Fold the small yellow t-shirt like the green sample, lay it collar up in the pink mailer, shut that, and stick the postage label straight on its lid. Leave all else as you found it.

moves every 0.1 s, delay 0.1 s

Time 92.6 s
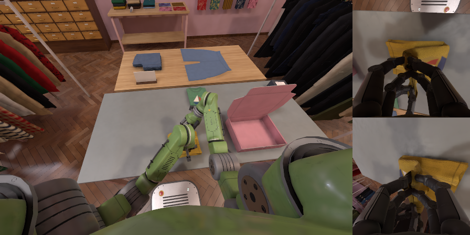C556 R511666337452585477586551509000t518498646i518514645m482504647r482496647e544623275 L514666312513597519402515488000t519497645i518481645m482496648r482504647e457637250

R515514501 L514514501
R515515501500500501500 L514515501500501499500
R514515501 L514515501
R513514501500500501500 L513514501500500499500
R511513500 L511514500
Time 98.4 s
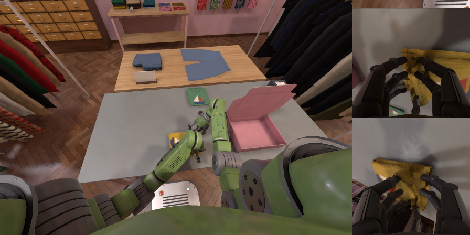C556 R528680339456586476588547508039t518473646i518527646m482527647r482473646e548625278 L530681313523596517404525488023t519522646i518483646m482485646r482515646e461641252

R510501500502501495500 L509496500498501495500
R511501500502501494500 L509496500498501494500
R511502500502500494500 L510497501499500494500i500501500
R511501501502500494500 L511497501500500494500t500503500i500493500m500491500r500509500
R511501501501500494500 L511497501501500493500t500506500i500490500m500488500r500512500
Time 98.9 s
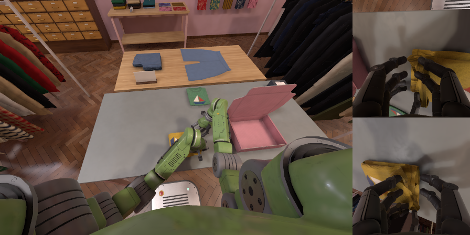C556 R534682340464591480592538508039t518473646i518527646m482527647r482473646e548625276 L535679314532593514407534488022t519521646i518483646m482484646r482515646e462641253

R511501501501500493500 L511497501501500493500
R511500501501500494500 L511498501501500494500m500494500
R511500500501500494500 L511498500501500494500
R512500500501500494500 L510498500501500493500
R511499500500500494500 L510497500501500493500
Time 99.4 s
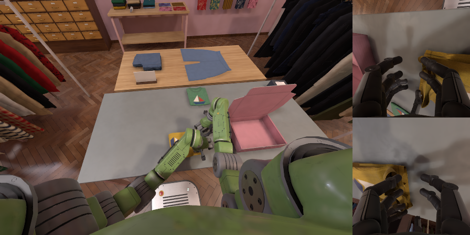C556 R541682341474595481596527508039t518473646i518527646m482527647r482473646e548625276 L542678315543589515411545489038t519527646i518473646m482473646r482527646e462642253

R510498501500500495500 L509497500501500494500
R509498501501500496500 L508498500501500495500
R508498500501500496500 L507500501501500496500
R506498500 L505499500501500497500
R503499499500499498500 L503497499
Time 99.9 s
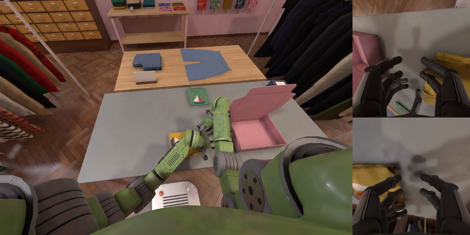C556 R546682341482597482598520508039t518473646i518527646m482527647r482473646e548624276 L547678316551585517416553489038t519527646i518473646m482473646r482527646e461642253

hold
R499499499 Le500508501
L499499499e500508500
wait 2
R499498499 L499498499
R500489499501501500500 L499491499500501501500
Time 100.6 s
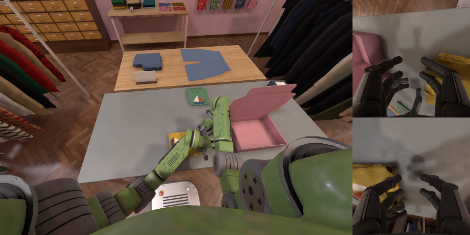C556 R547682342483597482598518509039t518473646i518527646m482527647r482473646e548623276 L548677316552584517416554489038t519527646i518473646m482473646r482527646e461642253

R501480499501502499500e500486499 L499482499501501502500e503499503
R501475499501503499500e500480499 L498477498501501503500e508496506
R500475499501504498500 L497477498501503504500
R500481499500507498500 L495483499502507505500
R499489499500511498500 L491491499503510506500
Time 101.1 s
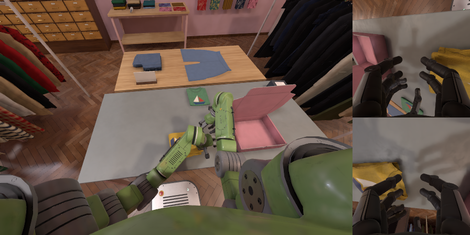C556 R548672342485598485599516504039t518473646i518527646m482527647r482473646e548618275 L547668316548586517414550494038t519527646i518473646m482473646r482527646e464641255

R498493499500513498500 L487494500503511507500
R498494499500514497500 L483495500504511507500
R497494499500514497500 L480495500504511507500
R497495499500513497500 L478495500504512507500
R497495499501513498500 L475497501504512507500
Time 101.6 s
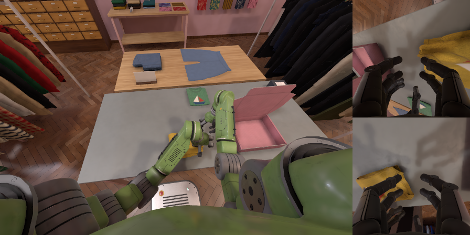C556 R547668342486598488597512479039t518473646i518527646m482527647r482473646e548618273 L538665316540590513409538516038t519527646i518473646m482473646r482527646e464640257

R497496499501514498500 L473497502504511508500
R496497499500514497500 L472497502504512508500
R496497500500513497500 L472498502504512507500
R496498500500513498500 L472498502504511507500
R496498499500514498500 L472498502504511508500
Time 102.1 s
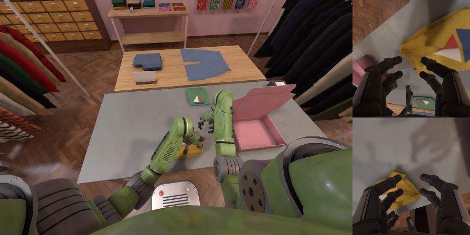C556 R546667342488599493589507455039t518473646i518527646m482527647r482473646e547620272 L524664317531594513411524539038t519527646i518473646m482473646r482527646e461639256

R497498499501514497500 L473499503504512508500
R497499499501513498500 L475499502503512507500
R497500498500513499500 L476499502502513506500
R497499499501513499500 L477500503502513505500
R497499499501512499500 L477500503502513505500
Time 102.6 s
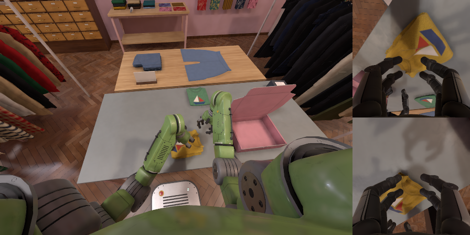C556 R545666342490599496574505433039t518473646i518527646m482527647r482473646e547623270 L509663319522597512421511560038t519527646i518473646m482473646r482527646e457637254

R497499499501512500500 L476500503501513505500
R496500498501512500500 L476500504501513505500
R496500499501512500500 L477500503501514505500
R496500499501512499500 L477500503502514505500
R497499499501512499500 L476501504502513505500
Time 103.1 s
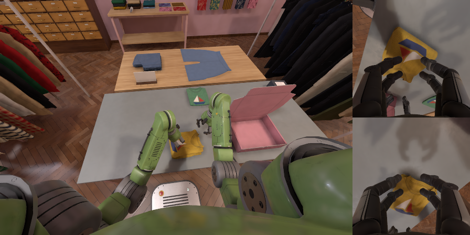C556 R543666342490599500559506419039t518473646i518527646m482527647r482473646e546626268 L498664321517598509436504577038t519527646i518473646m482473646r482527646e455634253

R496500498501512500500 L476502504501513505500
R496500498501512500500 L477502504501513505500
R496500499501512500500 L477502505502513505500
R496500499501512500500 L476501505502513505500
R496500499501512499500 L476502505501514505500
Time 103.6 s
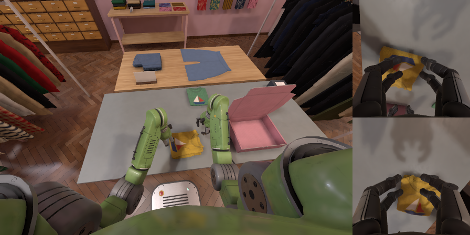C556 R541667342491600504537507407039t518473646i518527646m482527647r482473646e546628266 L484665325510599509459496591038t519527646i518473646m482473646r482527646e452632252

R496501498501512499500 L477502505501513505500
R496501499501511500500 L478503505501512505500
R496500499500510500500 L480503504501511504500
R497500499500509500500 L483502503501509503500
R498501498501507500500 L487501502501507503500
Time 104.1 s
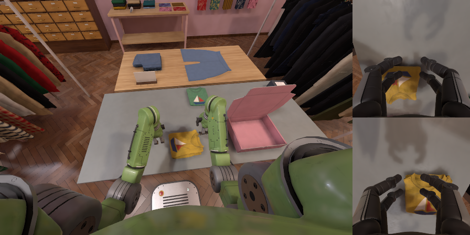C556 R539667342493600507516508402039t518473646i518527646m482527647r482473646e545631265 L472667328505600508482493598038t519527646i518473646m482473646r482527646e451630252

L493500501501504502500
hold
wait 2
L500500499
hold
L500500499
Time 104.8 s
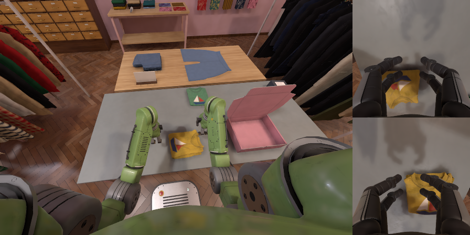C556 R539668342494599508512509401039t518473646i518527646m482527647r482473646e545632264 L469667328503600509487492599038t519527646i518473646m482473646r482527646e450630252

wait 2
R497500499499500500500t500497500i500503500m500503500r500496500 L507500502t500503500i500497500m500497500r500503500
R494501499498500499500t500495500i500505500m500505500r500495500 L514501504499500500500t500505500i500495500m500495500r500505500
R492502499498500499500r500495500 L520503506498500500500
R491504499498500499500 L523505508497500500500
R491507499498500499500i500501500 L524507508497500500500
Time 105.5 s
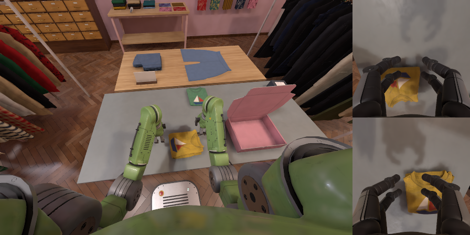C556 R537668342495600506512507401047t518469646i518531646m482531647r482469646e545631266 L474668330503600507487493599046t519531646i518469646m482469646r482531646e452630255

R490508499497500499500 L523508508497500500500
R490509499497500499500 L522509507497500500500
R490511499497500499500 L521510507497500500500
R490513499497500500500 L519513507498500499500e508497513
R491515498497500500500 L518515506498501499500
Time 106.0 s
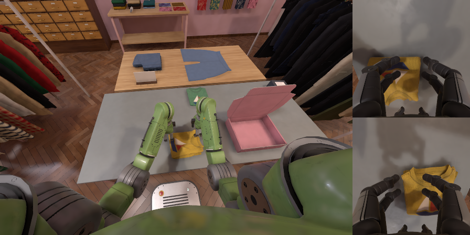C556 R532673342497600501512501401048t518468646i518532646m482532647r482468646e543632268 L486672334502600501487499599048t519532646i518468646m482468646r482532646e458629265

R492513498498500500500 L514514505498500499500
R494511499498500500500 L510511503498500499500
R497506499 L505506501
hold
hold
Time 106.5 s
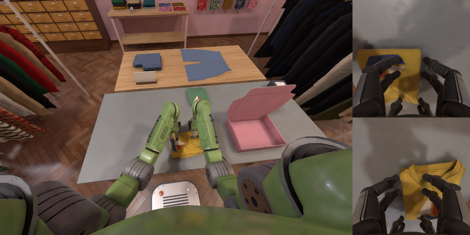C556 R528680341497600496512496401048t518468646i518532646m482532647r482468646e542634269 L494680337502600496488504599048t519532646i518468646m482468646r482532646e461629269

hold
hold
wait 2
L499499499
hold
hold
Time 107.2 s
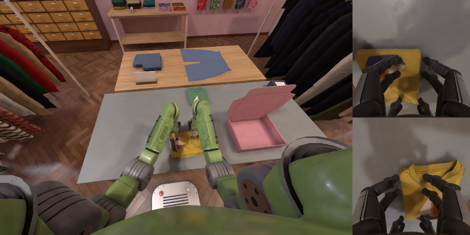C556 R528680341497600496512496401048t518468646i518532646m482532647r482468646e542634269 L494680337503600497488504599048t519532646i518468646m482468646r482532646e461629269

hold
R499503500 L500503500
R498506500500500499500 L500506500
R497509500 L499509499
R497510500 L499510499500500501500
R497511499 L499511500
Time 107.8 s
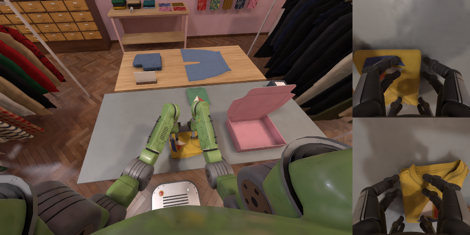C556 R528683342498600496512496401048t518468646i518532646m482532647r482468646e542635269 L494682337503600497488504599048t519532646i518468646m482468646r482532646e461630269

R498510499501500499500 L499510500
R498509499 L499509499
R498507500 L499507500
L499505499500500501500
R499503499
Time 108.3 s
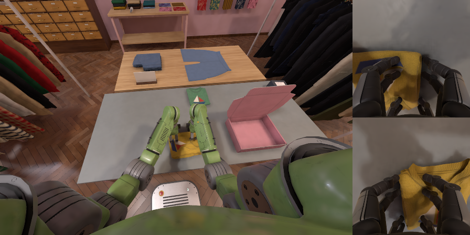C556 R527688342498600496512497401048t518468646i518532646m482532646r482468646e542636269 L493688338502600496488504599048t519532646i518468646m482468646r482532646e461631270

hold
R500503499m500500501 Li500499501
hold
R500503499499500499500 L499502500499500500500m500500501
R500503499496500499500 L500503500496500499500
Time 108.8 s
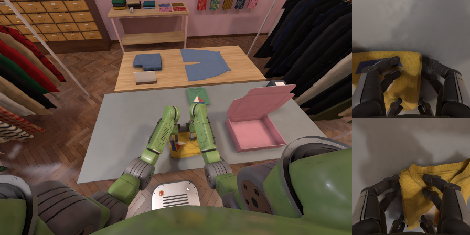C556 R526688343498600496512496401048t518468646i518532646m482532646r482468646e542636270 L493688338501600496488504599048t519532646i518468646m482468646r482532646e461631271

R499503500496500499500 L500503500496500499500i500499501m500500501
Rm500500502
R500502498 Lm500500501
hold
hold
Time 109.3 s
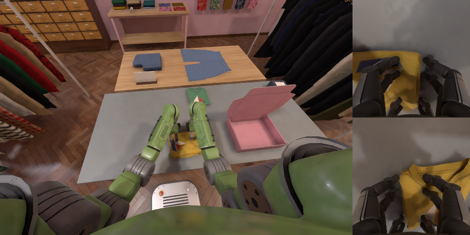C556 R526688342499600491513491401049t518468646i518532646m482533647r482468646e541635273 L493688338502600491488509599049t519532646i518467647m482467647r482532646e462630273

R500503497500500500500t500503500i500496500m500496500r500504500 L500502497t500496500i500504500m500504500r500497500
R500503496t500505500i500495500m500494500r500505500 L500502496500500500500t500495500i500506500m500506500r500496500
R500503495499500499500 L500502496499500500500r500496500
R500502495t500505500i500495500m500495500r500505500 L500502496t500495500i500505500m500505500r500496500
R500502496t500504500i500495500m500495500r500505500 L500502496t500495500i500505500m500505500r500496500
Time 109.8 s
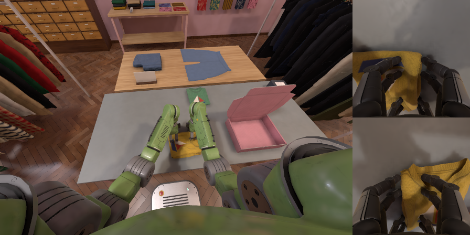C556 R526688342499600490513491401042t518471646i518529646m482530646r482471646e541635273 L493688337502600491488510599041t519528646i518471647m482471647r482529646e462630273

R500502496t500504500i500495500r500505500 L500501496500500500500t500495500i500505500m500505500r500496500
R500502496t500504500i500495500m500496500r500505500 L500502496t500495500i500505500m500505500r500496500
R500502496499501500500t500504500i500495500m500496501r500505500 L500502496499500500500t500495500i500505500m500505500r500496500
R500502496t500504500i500495500r500505500 L500502496t500495500i500505500m500505500r500496500
R501502496499500499500t500504500i500495500m500497501r500505500 L500502496t500495500i500505500m500505500r500496500
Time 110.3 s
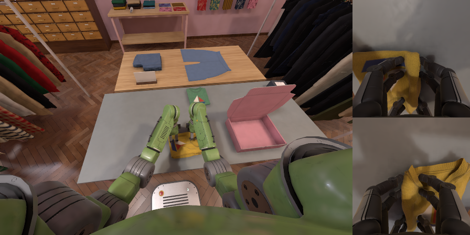C556 R527688340499599489513489401029t518478646i518522647m482523646r482478647e541635272 L494688336502599489488511599027t519521647i518478647m482477647r482524646e461630272

R501502495t500505500i500495500m500496501r500505500 L500501496t500495500i500505500m500505500r500496500
R500502495t500505500i500495500m500496501r500505500 L500502496499500500500t500495500i500505500m500505500r500496500
R500502495499500500500t500505500i500494500m500496501r500506500 L500502496t500495500i500505500m500505500r500496500
R501503495t500505500i500494500m500496501r500506500 L499502496t500494500i500505500m500505500r500496500
R501503495t500506499i500494499m500495500r500506499 L500502495499500500500t500494499i500505500m500505500r500496500
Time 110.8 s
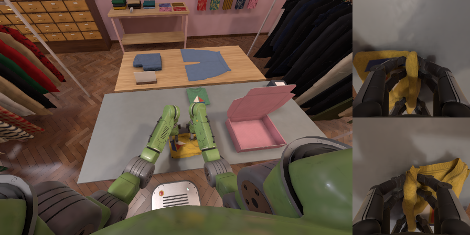C556 R527688339500599488513488402020t518482647i518518647m482519646r482482647e542635271 L494688335503599488488513598017t519515647i518482647m482482647r482520646e461630272

R501503495t500506499i500493499m500495500r500507499 L500502495t500494499i500506500m500505500r500495500
R501503495499500499500t500506499i500493499m500495500r500507499 L500502496t500493499i500506500m500505500r500495500
R501503495t500506499i500493499m500495500 L500502496t500496500i500506500m500505500r500495500
Rt500501499i500493499r500502499 L499503496t500499499i500502499m500506500r500494500
Ri500495499m500499500 Lm500506500r500494500
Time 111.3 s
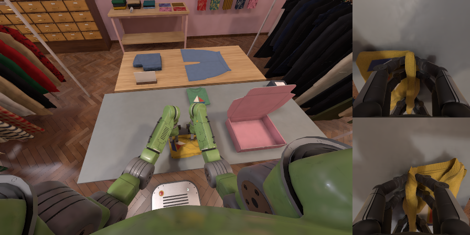C556 R527688337500599487513487402011t518487647i518514648m482514647r482487647e542635271 L494687333503599487488513598009t518510648i518486648m482487647r482516647e461630271

Rt500515493i500478489m500481491r500522489 Lm500507499r500493499
Rt500530484i500462474m500464477r500540475 Lt500491496i500511496m500511495r500489495
Rt500538476i500452460m500454464r500549461 L499503498499500501500t500477489i500530484m500530482r500470483
R500502498t500536476i500454462m500456466r500547463 Lt500467479i500544469m500544467r500456468
Rm500456467r500546463 Lt500465475i500547463m500545462r500454463
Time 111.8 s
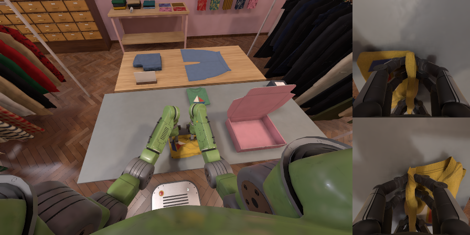C556 R527688337500599486513486402005t518489646i518510646m482511644r482490646e542635271 L494687333503599486488514598005t518510646i518489646m482492646r482512646e461630271

Lm500545463
hold
L499502498t500466476
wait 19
R501498498501500500500 L499498498501500500500
R501494497502500500500 L499494497503500500500
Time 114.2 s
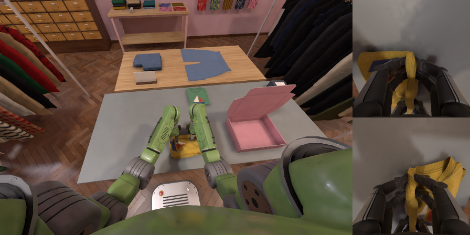C556 R527688337500599486513487402005t518489646i518510646m482511644r482491645e542635270 L494687333502599486488514598003t518508646i518489646m482492645r482511645e461630271

R501490496503500500500 L500490496504500501500
R500487495505500501500 L500487495505500501500
R500485493506500501500 L500485494506499501500
R501484492507500501500 L501484492507499501500r500455464
R501483491507501501500 L501484491507500501500
